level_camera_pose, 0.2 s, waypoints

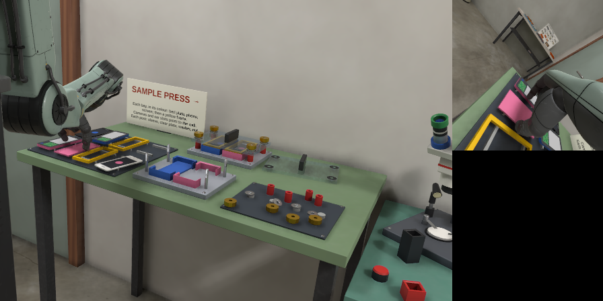R -410 395 1196, 0 96 29, -90 -12 43, 39, tips 20 16 148, 19 96 150, 8 52 90, -14 48 80. Camera 431, 3 31 95, 100 -8 0
R397599549500596529410488543039t500500500i500500500m500500500r500500500

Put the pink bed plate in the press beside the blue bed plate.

R398599548501596529410488543039t500501500m500500499r500500499
